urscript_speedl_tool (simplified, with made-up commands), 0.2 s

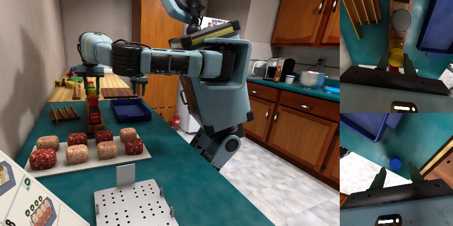R -196 312 1288, -1 100 1, -94 -1 35, 58. L -344 217 859, 1 100 1, 95 -1 30, 36. Base. Camera 378, 2 32 95, 100 -7 0

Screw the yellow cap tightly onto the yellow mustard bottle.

right: speedl(in_tool([0.000, 0.000, 0.000, 0.00, 0.00, 0.00]), a=5)
right: rq_move(121)
left: speedl(in_tool([0.002, -0.001, 0.040, 0.00, 0.00, 0.00]), a=5)
left: rq_move(185)
set_base([0.000, 0.000, 0.00])
